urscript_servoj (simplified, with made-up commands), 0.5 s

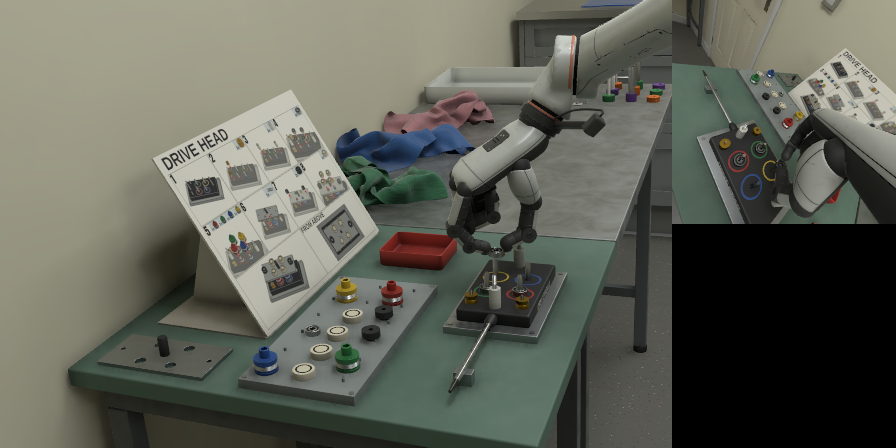R joints 62 9 106 21 71 -113, 412 -376 71, -1 -1 -100, 98 21 -1, 5, tips 24 46 155, 26 82 157, 9 64 90, -15 61 80, -32 59 73. Torso joints 357. Base. Camera 444 875 599, 15 -93 -35, -99 -12 -9
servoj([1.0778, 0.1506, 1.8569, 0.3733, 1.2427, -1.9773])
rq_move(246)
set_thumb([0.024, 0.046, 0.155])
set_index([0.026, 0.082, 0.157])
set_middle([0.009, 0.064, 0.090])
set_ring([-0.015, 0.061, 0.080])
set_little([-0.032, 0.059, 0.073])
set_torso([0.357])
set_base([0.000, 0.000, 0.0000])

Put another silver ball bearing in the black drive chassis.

servoj([1.0822, 0.1585, 1.8700, 0.3988, 1.2303, -1.9979])
rq_move(255)
set_thumb([0.025, 0.052, 0.153])
set_index([0.026, 0.076, 0.154])
set_little([-0.031, 0.059, 0.073])
